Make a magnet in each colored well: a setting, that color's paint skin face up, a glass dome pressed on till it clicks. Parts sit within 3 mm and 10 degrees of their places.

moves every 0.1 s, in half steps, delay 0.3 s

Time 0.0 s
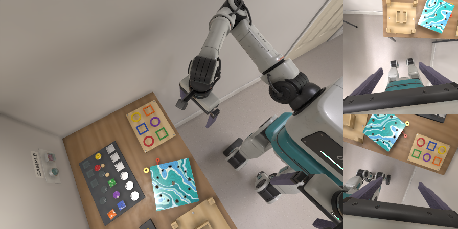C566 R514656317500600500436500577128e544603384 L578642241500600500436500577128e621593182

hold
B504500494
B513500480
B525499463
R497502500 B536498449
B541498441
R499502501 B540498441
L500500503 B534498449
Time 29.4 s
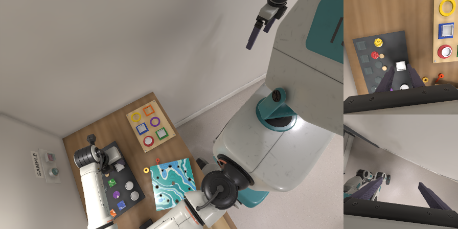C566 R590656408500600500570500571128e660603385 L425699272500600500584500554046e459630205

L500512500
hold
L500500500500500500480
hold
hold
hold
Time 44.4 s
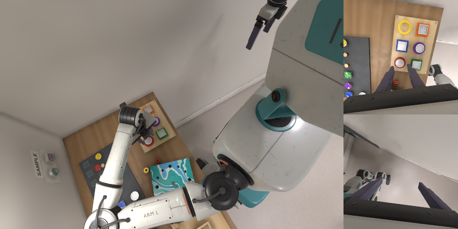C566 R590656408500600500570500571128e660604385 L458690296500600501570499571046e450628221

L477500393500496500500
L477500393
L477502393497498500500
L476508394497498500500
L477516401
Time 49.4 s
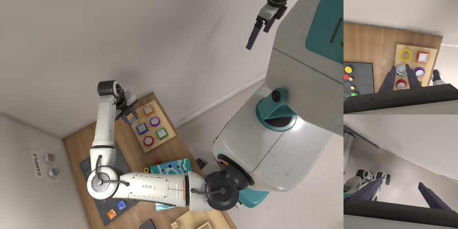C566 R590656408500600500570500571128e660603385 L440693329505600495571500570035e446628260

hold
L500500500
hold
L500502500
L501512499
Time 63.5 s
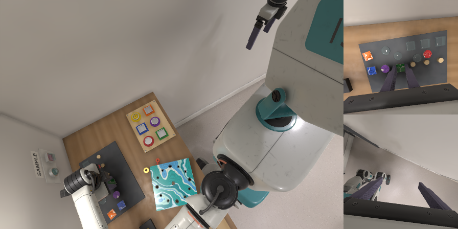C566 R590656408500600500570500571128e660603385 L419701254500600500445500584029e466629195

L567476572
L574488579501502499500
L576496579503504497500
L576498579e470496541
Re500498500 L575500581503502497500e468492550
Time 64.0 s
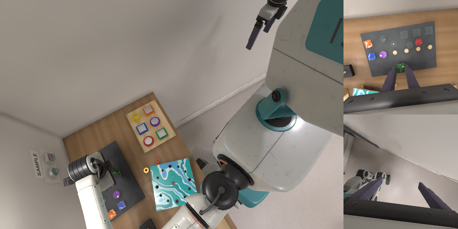C566 R590656408500600500570500571128e660603385 L432691268500600501446499584029e462629200

L575502581
L575500581503502500500
L576502579503504500500
L575506578504504499500
L571514573e475500579
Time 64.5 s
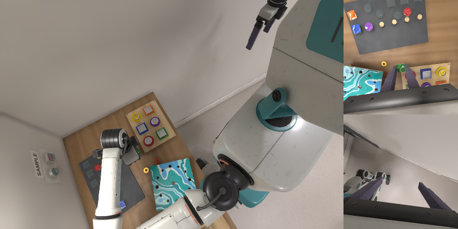C566 R590656408500600500570500571128e660603385 L453691289501600502448498585029e453628215

L562522565e479502578
L542528545501502499500e487506555
L523532525
L508520511
L501506501503500500500
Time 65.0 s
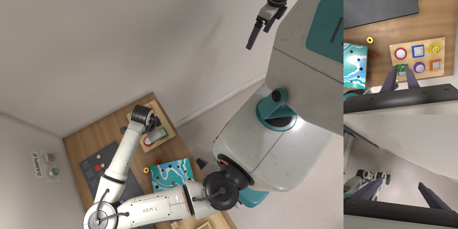C566 R590656408500600500570500571128e660603385 L471694309501600504450497587029e446628236

L500500500
hold
L500502500
L506514503
L510524507
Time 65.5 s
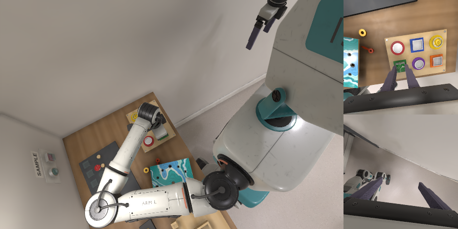C566 R590656408500600500570500571128e660603385 L473698311501600505451496587029e446630237

L506522506
L501516501
L499508496
L497502494
L500502497493500501500
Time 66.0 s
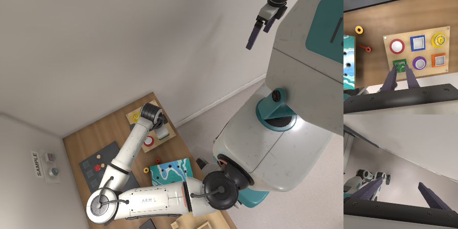C566 R590656408500600500570500571128e660603385 L475702312501600505451496587029e446632239

L500504500489502503500
hold
L499502501499500501500
hold
hold
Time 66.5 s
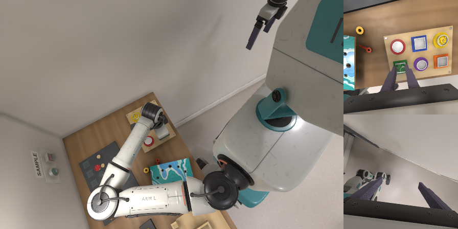C566 R590656408500600500570500571128e660603385 L474703311500600500451500587029e446632242

L500500500500500500510
hold
hold
hold
L500498500
L500484500
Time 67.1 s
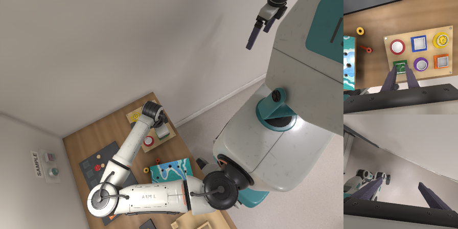C566 R590656408500600500570500571128e660603385 L474703311500600500451500587039e446631242

L499466499
L490456484
L477454466500498500500
L460462443
L448474425500498500500
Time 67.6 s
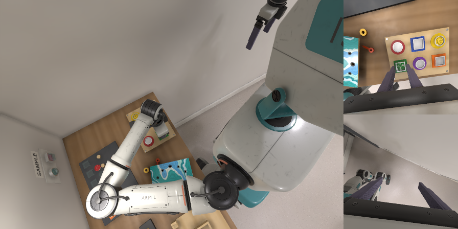C566 R590656408500600500570500571128e660603385 L473697310500600500451500587039e446629240

L442488417
L440494415499498499500
L440498415497498500500
L440500415499498501500
L440502415499496501500
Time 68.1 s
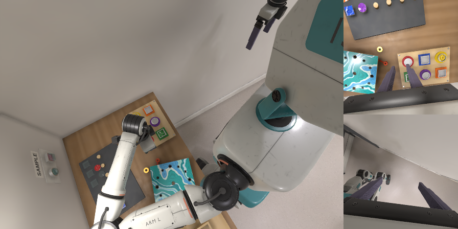C566 R590656408500600500570500571128e660603385 L460690290500600501449500586039e453628215

L440500415
L440500415
L440502415499498501500
L440504415
L440508415500498500500e535504465
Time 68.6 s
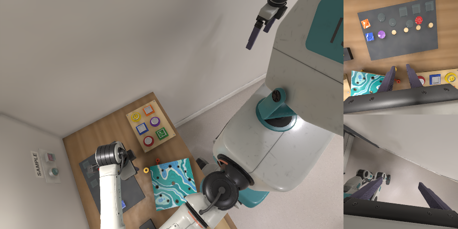C566 R590656408500600500570500571128e660603385 L443690267500600500448500585039e466628196

L445516422500498500500e528506475
L453524434499498501500e520502480
L469530455e511500489
L483532475499498501500e504500493
L493522490e500500497
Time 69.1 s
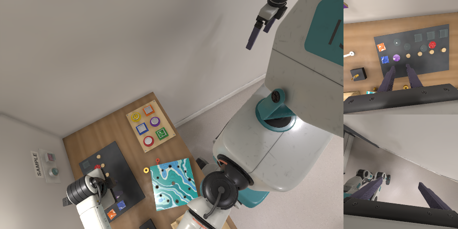C566 R590656408500600500570500571128e660603385 L428694246500600501446500584039e475629187

Le499500499
L500500500
hold
L500502500
L500520500
L501536499
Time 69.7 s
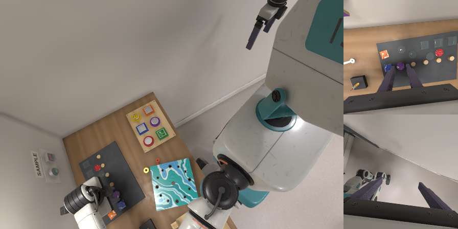C566 R590656408500600500570500571128e660603385 L426699242500600500445500584039e476629186

L500526500
hold
hold
L500500500500500500488
hold
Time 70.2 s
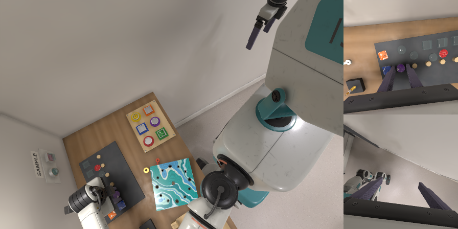C566 R590656408500600500570500571128e660603385 L426704242500600500445500584039e476629186

hold
hold
hold
L500500500500500500497
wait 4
L500480500500500500496
L503460503500500500505
L509452517
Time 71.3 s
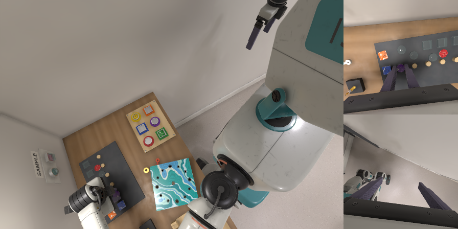C566 R590656408500600500570500571128e660603385 L426704242500600500445500584029e476629186

L516454535
L526464562500502497500
L535474581
L540486590501502499500
L541494592501502499500
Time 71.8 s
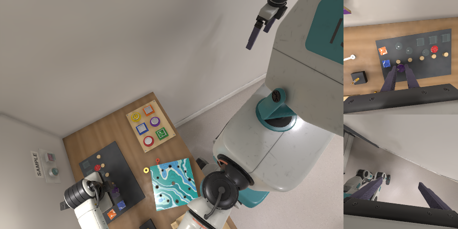C566 R590656408500600500570500571128e660603385 L429692250500600500446500584029e473628189

L541500592503502497500
L541500592503502497500
Re499500501 L541500592e453492564
L540500593501502499500
L540500593
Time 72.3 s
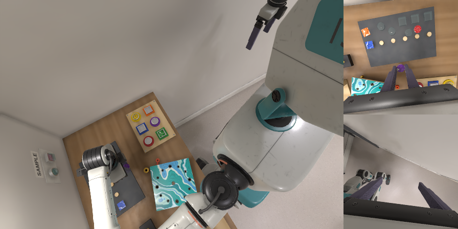C566 R590656408500600500570500571128e660603385 L440690275502600501447500585029e460629202

L541502592503502497500
L541500592
L541500592501502499500
L541502592e477496591
L540506590503502500500e485494586
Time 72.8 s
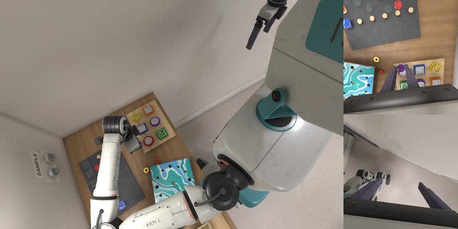C566 R590656408500600500570500571128e660603385 L452691300503600501448501586029e449627224

L537514585504502499500
L531524574
L521530549501502499500
L513530527
L506518511
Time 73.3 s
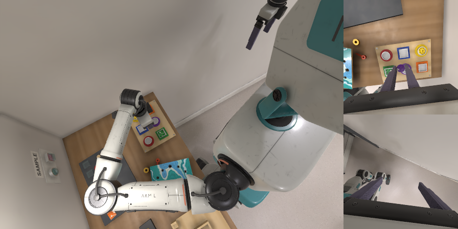C566 R590656408500600500570500571128e660603385 L462694324504600502450500587029e445628248

L500506503
hold
hold
L506514503
L511524506
L510524504
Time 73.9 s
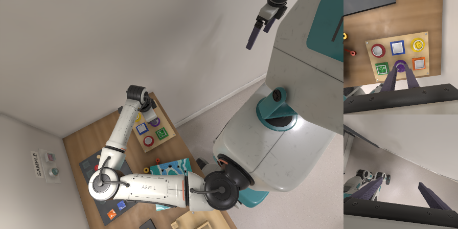C566 R590656408500600500570500571128e660603385 L464698327504600502451500587029e446630252

L503516500
L497510497
L494504497
L496502499497500506500
L500502500496500510500
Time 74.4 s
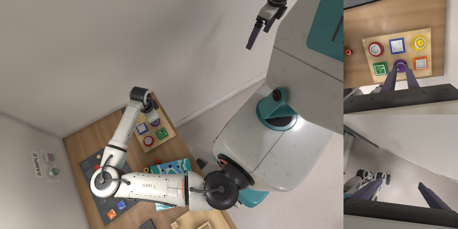C566 R590656408500600500570500571128e660603385 L465703328504600502451500587029e446632253

hold
L500502500499500501500
L500502500
hold
L500502500500500500512
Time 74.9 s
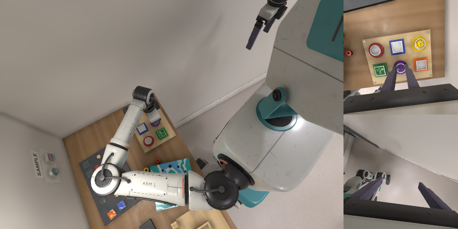C566 R590656408500600500570500571128e660603385 L465703328500600500451500587029e446631255

hold
hold
hold
L500496500
L500482500
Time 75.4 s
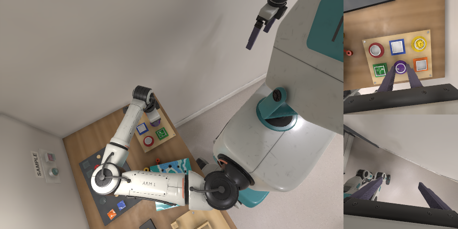C566 R590656408500600500570500571128e660603385 L465703328500600500450500587041e446631255

L500466497
L494454480
L486450460
L476462431500498500500
L470476408
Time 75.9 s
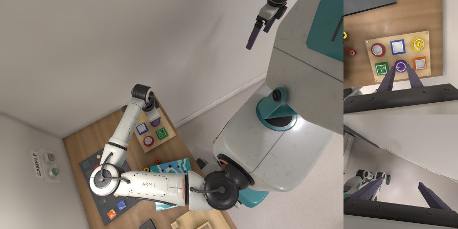C566 R590656408500600500570500571128e660603385 L465697326500600500451500587041e446629253

L466488398499498499500
L465494397499498499500
L465500397
L466500395499496501500
L466500395
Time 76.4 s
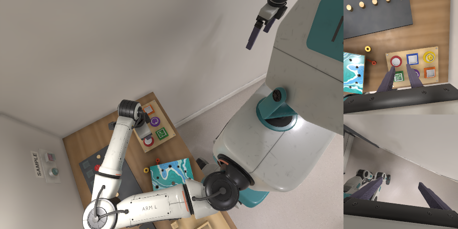C566 R590656408500600500570500571128e660603385 L456690302500600501449500586041e448627227

L466500398
L466500398499498499500
L466500395
L466502395497498500500e564506431
L465502397499496501500e562510441
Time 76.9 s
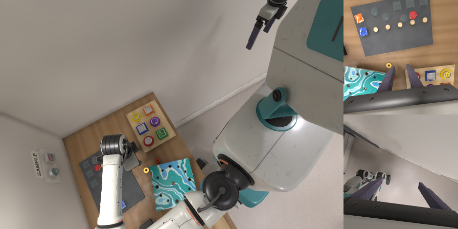C566 R590656408500600500570500571128e660603385 L447690274500600501447499585041e462628200

Re500502500 L465502397e562510449
L466506398e559504458
L469516407497498500500e549502467
L473526417e540502477
L480532443
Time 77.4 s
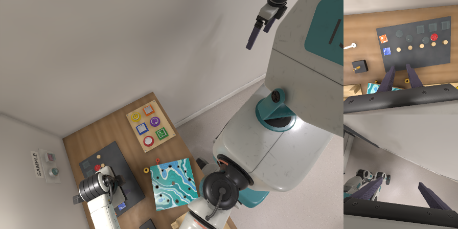C566 R590656408500600500570500571128e660604385 L437691245500600501445499584041e480629183

L490532470
L496520487499498501500
hold
L500500500500500500500
hold
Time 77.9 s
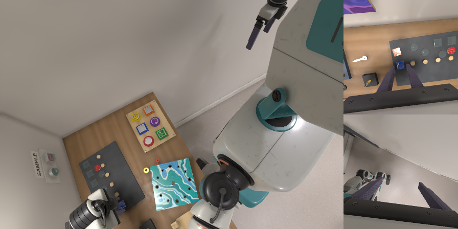C566 R590656408500600500570500571128e660604385 L433698232500600500444500583041e486629180

hold
L499522501
L499538501500502500500
L500528500
hold
hold
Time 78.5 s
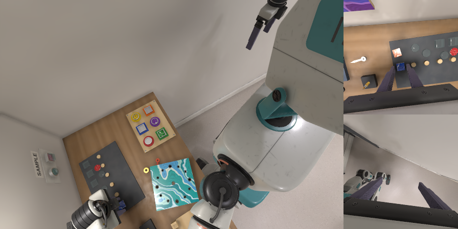C566 R590656408500600500570500571128e660604385 L432703232500600500445500583041e486629180

L500500500500500500486
hold
hold
hold
hold
hold
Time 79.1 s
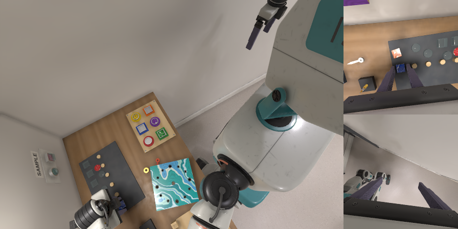C566 R590656408500600500570500571128e660604385 L432704232500600500445500583029e486629180

L500500500500500500496
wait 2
L500480500500500500505
L501460504
L506452520
L507452541500502500500
L510462569501502499500
L514476593503502500500
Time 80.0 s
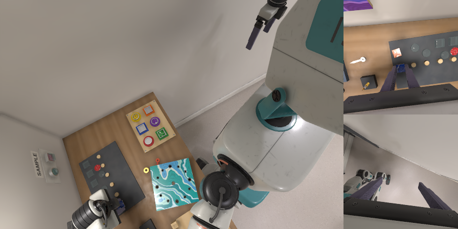C566 R590656408500600500570500571128e660604385 L433698233500600500445500583029e486629180

L517488605503502500500
L519494606
L520498605501502499500
L520500605503504500500
L517500605
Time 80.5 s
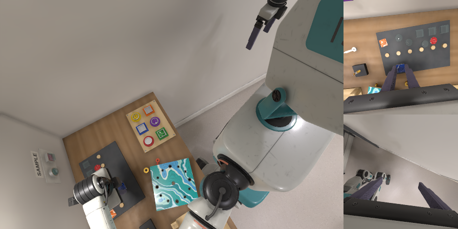C566 R590656408500600500570500571128e660603385 L436691255500600501446499584029e471628190

L516500606504502499500
Re501500499 L517500605504502499500e449492582
L519502606503502500500e455488585
L517502605503502500500
L519506603503502500500
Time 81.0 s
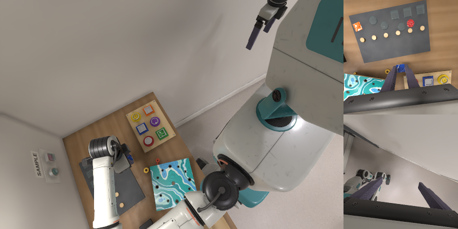C566 R590656408500600500570500571128e660603385 L442691284501600502448499586029e455628211

L516516598503502500500
L514524585503502500500
L510530558503502500500
L506530531
L501520510
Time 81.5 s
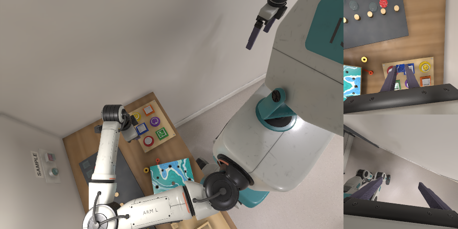C566 R590656408500600500570500571128e660603385 L447693312501600503450498586029e446628236

L500508503
hold
hold
L504510504
L508522506
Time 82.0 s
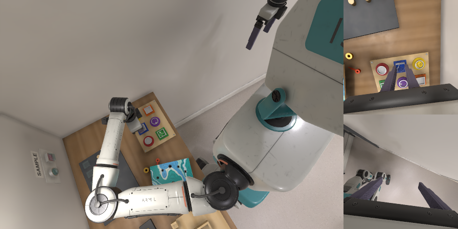C566 R590656408500600500570500571128e660603385 L448698318501600505450497587029e446629240

L507524504
L501516501
L500506497
L497502494
L499502496496500501500
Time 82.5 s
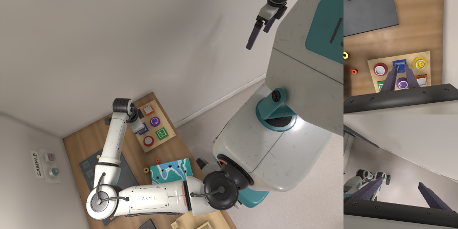C566 R590656408500600500570500571128e660603385 L449702319501600504450497587029e446631241

L500502500492500503500
L500502503492500503500
hold
hold
hold
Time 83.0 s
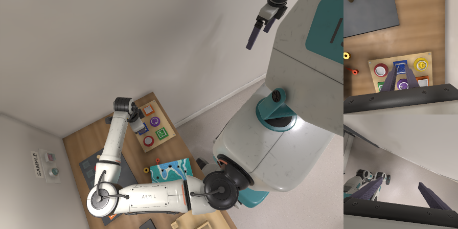C566 R590656408500600500570500571128e660603385 L449703318500600500450500587029e446631243

hold
L501500499500500500511
hold
hold
hold
L499498501
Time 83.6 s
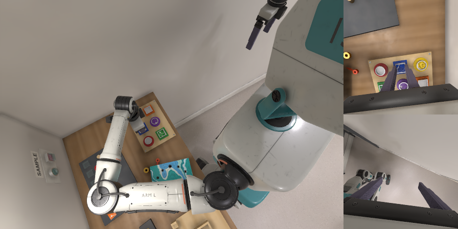C566 R590656408500600500570500571128e660603385 L449703318500600500450500587040e446631243

L500484500
L499466496
L494454480500498500500
L489452460500496500500
L482462434500494500500
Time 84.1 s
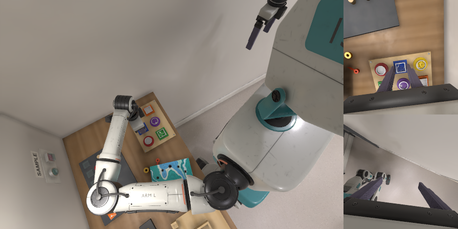C566 R590656408500600500570500571128e660603385 L449699318500600500450500587040e446629243

L476476408500494500500e518488414
L472488398500494500500e527490402
L473496397499494499500
L473500397499492499500
L472500395499492499500
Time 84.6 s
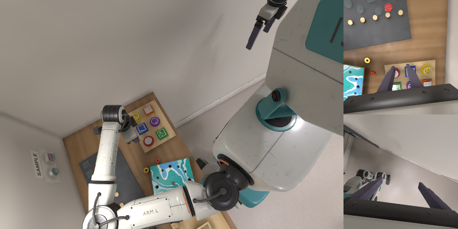C566 R590656408500600500570500571128e660603385 L443691298499600501446499584040e450626223

L470500397499494499500
L472500398500494500500
L473500397499492501500
L472500395497492500500
L470500397497494500500
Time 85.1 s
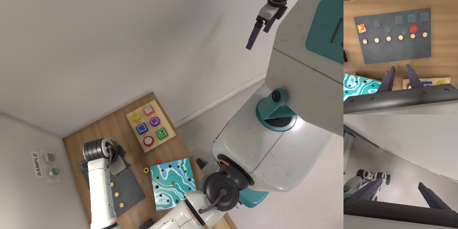C566 R590656408500600500570500571128e660603385 L435690270500600501441499581040e462628200

L472502398500494500500
L472504398500492500500
L472508398499492501500e545506469
L473518405499494501500e538506476
Re501500501 L477526418497494500500e530506482
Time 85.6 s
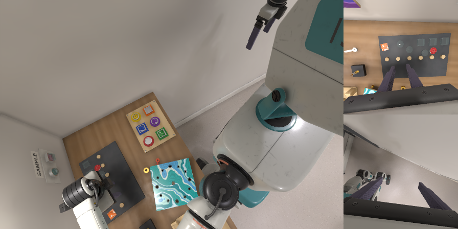C566 R590656408500600500570500571128e660603385 L427691242500600501435499576040e477629185

L486534443497494500500
L491534472
L497522489
hold
hold
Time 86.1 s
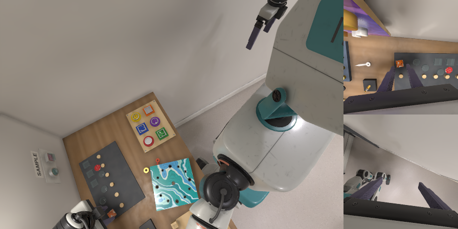C566 R590656408500600500570500571128e660604385 L422698223500600500432500573040e484630181

hold
hold
L500528500
L500552500
L500538500
hold
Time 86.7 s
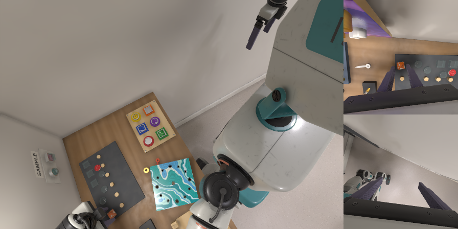C566 R590656408500600500570500571128e660603385 L422700223500600500432500573040e484630181

L500500500
L500500500500500500487
hold
hold
hold
hold
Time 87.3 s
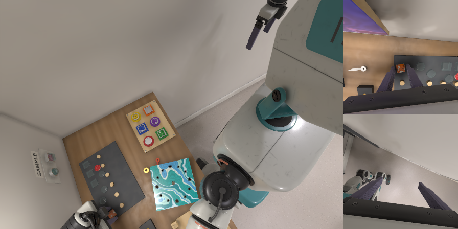C566 R590656408500600500570500571128e660603385 L422706223500600500432500573040e484630181

L500500500500500500496
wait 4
L500480500500500500505
L500460503
L504446516
L509444534501502499500
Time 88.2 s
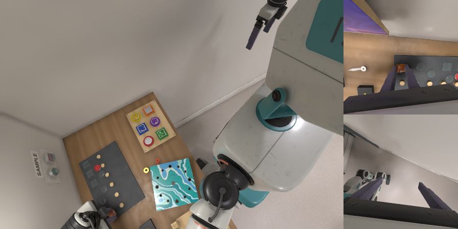C566 R590656408500600500570500571128e660604385 L422705223500600500432500573029e484629181

L517452562501504499500
L524466589501506499500e468504524
L527480603501506499500e456504530
L527492606503506500500
L528498607503506500500
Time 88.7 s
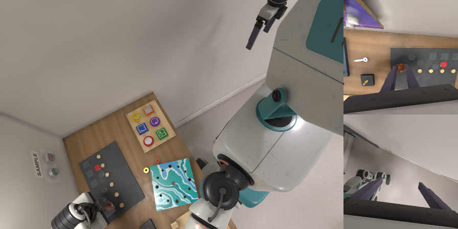C566 R591656408500600500570500571128e660603385 L426692236500600500434500575029e479629184

L528500607501506499500
L528500605501506499500
L528500605503506500500
L528500607503506500500
L528500607503506500500
